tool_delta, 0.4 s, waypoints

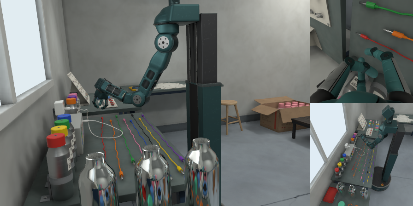R -387 339 1661, -27 85 46, -9 45 -89, 27, tips 0 29 107, 16 9 153, -15 9 153. Base. Camera 447, -1 20 98, 100 5 0

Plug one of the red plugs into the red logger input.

R516497573495521468500t500500500i500500500m499500500
